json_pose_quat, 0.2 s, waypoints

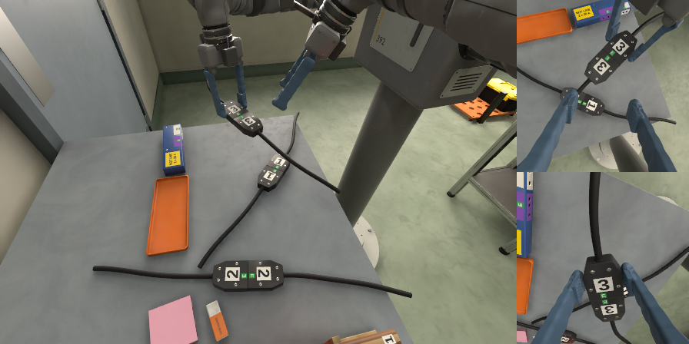R 525 -39 146, -8 15 -99, -90 -43 1, 53. L 415 61 228, 38 -22 -90, -50 -87 1, 73. Camera 612 532 507, -19 -65 -74, -96 27 1
{"right": {"position": [0.525, -0.039, 0.146], "rotation": [0.042, -0.844, 0.530, 0.075], "gripper": 0.053}, "left": {"position": [0.415, 0.061, 0.228], "rotation": [0.061, 0.941, -0.249, 0.220], "gripper": 0.073}}

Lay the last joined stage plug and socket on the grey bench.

{"right": {"position": [0.519, -0.033, 0.140], "rotation": [0.054, -0.781, 0.618, 0.065], "gripper": 0.044}, "left": {"rotation": [0.060, 0.941, -0.250, 0.218]}}
